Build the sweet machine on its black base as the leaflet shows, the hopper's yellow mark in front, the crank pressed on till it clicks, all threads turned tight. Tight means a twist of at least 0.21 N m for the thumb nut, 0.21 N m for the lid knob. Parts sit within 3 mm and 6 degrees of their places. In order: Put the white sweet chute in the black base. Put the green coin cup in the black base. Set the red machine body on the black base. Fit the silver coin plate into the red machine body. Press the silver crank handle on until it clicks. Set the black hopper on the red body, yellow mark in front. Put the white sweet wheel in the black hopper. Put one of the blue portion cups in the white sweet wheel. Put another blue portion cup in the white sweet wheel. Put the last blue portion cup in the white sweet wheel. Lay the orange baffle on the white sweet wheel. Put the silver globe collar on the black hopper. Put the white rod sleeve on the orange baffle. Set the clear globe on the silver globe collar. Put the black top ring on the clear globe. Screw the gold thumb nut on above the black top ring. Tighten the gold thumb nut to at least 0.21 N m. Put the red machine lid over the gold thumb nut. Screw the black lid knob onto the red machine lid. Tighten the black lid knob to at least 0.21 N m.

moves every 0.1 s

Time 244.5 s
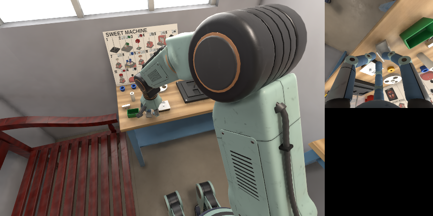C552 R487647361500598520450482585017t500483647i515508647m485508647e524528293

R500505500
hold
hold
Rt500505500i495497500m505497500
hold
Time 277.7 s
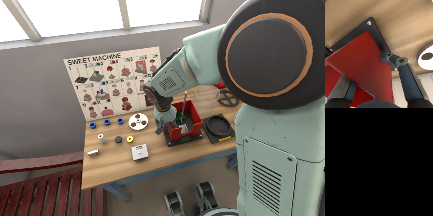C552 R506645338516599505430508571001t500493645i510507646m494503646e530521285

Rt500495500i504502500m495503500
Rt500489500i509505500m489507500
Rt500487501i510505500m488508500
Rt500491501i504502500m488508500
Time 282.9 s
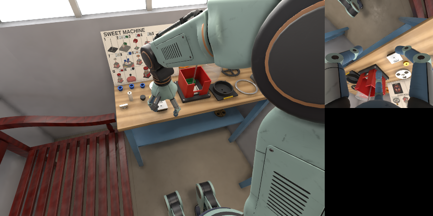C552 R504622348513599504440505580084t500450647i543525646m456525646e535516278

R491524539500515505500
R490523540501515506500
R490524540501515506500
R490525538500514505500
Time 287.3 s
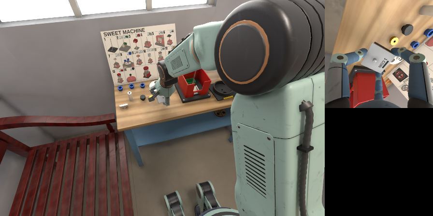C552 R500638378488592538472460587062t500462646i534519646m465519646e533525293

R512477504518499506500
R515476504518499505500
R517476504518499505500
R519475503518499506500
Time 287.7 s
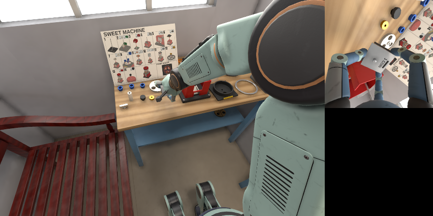C552 R506627380480577561475436573062t500462646i534519646m465519646e538519284

R523475502518501505500
R527475502518502504500
R531477502518502504500
R534480501518502504500
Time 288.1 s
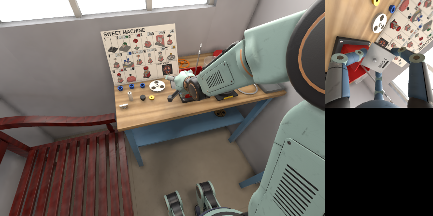C552 R518616382477556579481417553062t500462646i534519646m465519646e542515276

R538484500518503504500
R542488500519504504500
R543495502519504504500
R541502504518503505500
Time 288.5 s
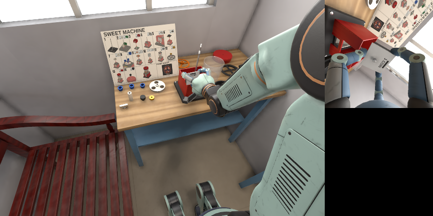C552 R536612382478531592489405530062t500462646i534519646m465519646e546515279

R535507506518501506500
R528509507518500507500
R518508508516499506500
R510507508514498505500
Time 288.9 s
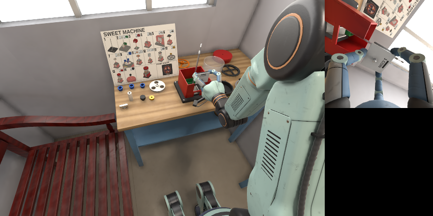C552 R547614385475507597498400506062t500462646i534519646m465519646e551526297

R504508509509499503500
R500509510504500502500
R499505506502500501500
R499501502
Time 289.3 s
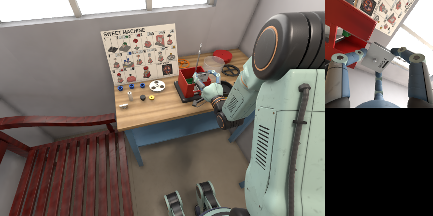C552 R547617388475499597501400500062t500462646i534519646m465519646e554533305

hold
R500500500
hold
hold
Ri485494496m515494497
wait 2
R500501500498500501500
R500502501495500502500
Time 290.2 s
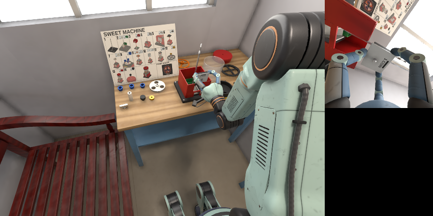C552 R547617388475500597501400501062t500462646i534519646m465520646e553533305

R500503501494501502500
R500502502496501503500
R499503502498500503500
R499504501
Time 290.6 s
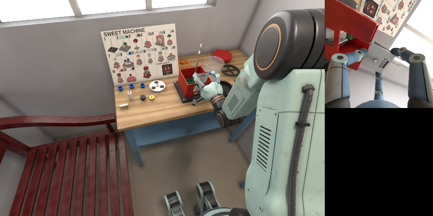C552 R547619389475505597505400507062t500462646i534519646m465520646e553532304

R500503501
R501501501
R501500501
R501500502
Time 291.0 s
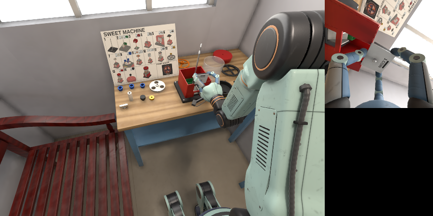C552 R547620390475505597506400507062t500462646i534519646m465520646e553533305

R501500502501500498500
R500501501501500496500
R499501501501500496500
R498502500501500497500
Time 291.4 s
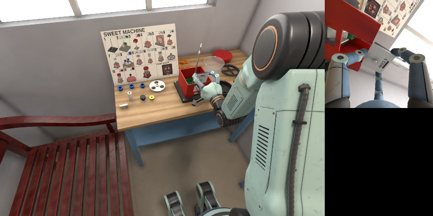C552 R547620390475505597502400506061t500463646i533520646m465520646e553533306

R499503500
R499505500500500499500
R499506500t500507498i487490496
R499507499
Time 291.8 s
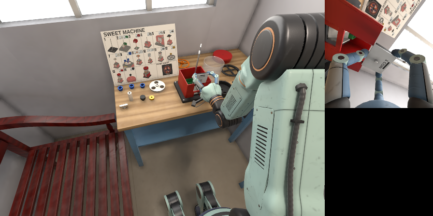C552 R547621390476505597500400505062t500466645i532524646m463521647e553534307

R500499500i488487496
Rt500504499i487490496m518493495
Ri486494496m520492495
Rt500507498i484497496m518493495
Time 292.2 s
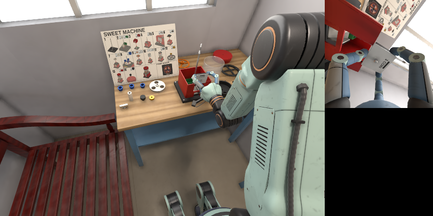C552 R547621390475505597500400505060t500464645i534517645m465520646e553534306

hold
Ri484498496m517494496
R499498500
R500493499
R501491497t500506499i483498496m516494496
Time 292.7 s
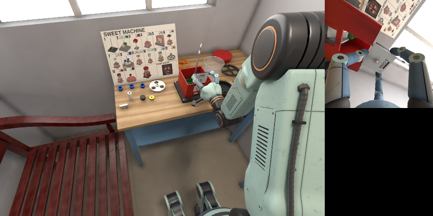C552 R547620390475505597500400505060t500465645i534518646m465520646e553533305

R501493495
R501496495
Ri483498496m517494496
hold
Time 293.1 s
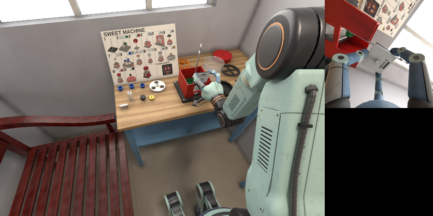C552 R547618388475505597500400505060t500465645i533518646m464520646e553531303

hold
hold
Rt500505499i483498496
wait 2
R500500500501499499500
R500503501502498498500
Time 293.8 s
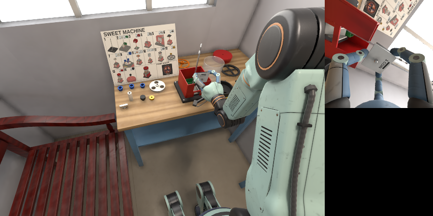C552 R547618388475504597499400504060t500465646i533519646m464520646e553531303

R500505502502497497500i483499496
R500504502501498500500
R500503502500499502500t500504499m518495496
R500504502
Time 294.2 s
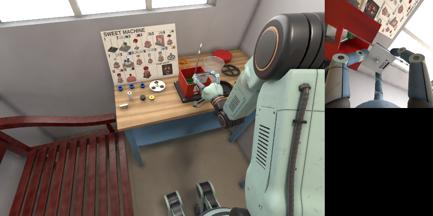C552 R547620389472504596499400503060t500465646i533519646m464520646e554533306

R500504501
R500502501
hold
R501500502
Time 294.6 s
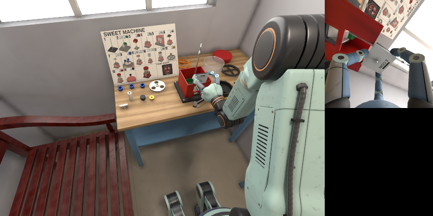C552 R547621390472503596499400503060t500465646i533519646m464520646e555534307

R502500502500500499500
R501501502501500497500
R499501501501500496500m519496496
R498501500501500497500
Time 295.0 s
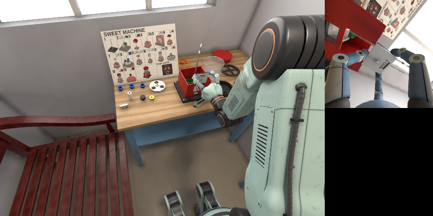C552 R547621391472504596495400502060t500465645i533520646m464520646e555535307

R498502500501500498500t500503499i483497496
R499504500
R499506499500500499500
R499507499m520496496
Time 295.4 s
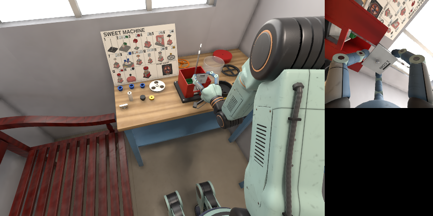C552 R547622390472503596493400501061t500467645i531524646m463521646e554536308

R499507499i484493495m520497495
R500499500i485490495m521497495
Rt500504499i489485496m517490496
R499499500i488487496m516491496
